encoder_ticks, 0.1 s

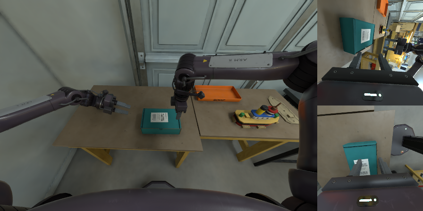R joints 112 26 -115 99 -72 17 72, 486 -103 193, 0 0 -100, -100 2 0, 50. L joints 84 64 -104 89 -32 55 -47, 512 180 191, -2 -91 -42, -1 -42 91, 50. Torso joints 814. Base. Head 0 49. Camera 135 2 662, 66 0 -76, 0 -100 0
3325,2343,740,3173,1226,2246,2869,50,3003,2779,867,3059,1686,2668,1519,50,814,0,0,2048,2048,2603

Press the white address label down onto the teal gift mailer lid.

done
